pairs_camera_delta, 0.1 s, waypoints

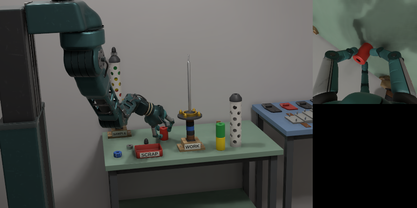R 27 123 2126, 29 64 71, -94 31 10, 37, tips 0 -29 152, 20 11 150, -25 15 152. Base. Camera 721, -4 -96 -26

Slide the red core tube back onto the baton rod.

position x=+0 y=+0 z=-1 grip=-15 thumb thumb_x=+0 thumb_y=+4 thumb_z=-1 index index_x=-1 index_y=-1 index_z=-1 middle middle_x=+7 middle_y=-4 middle_z=-3 | base forward=+0 left=+0 turn_left=+0.0
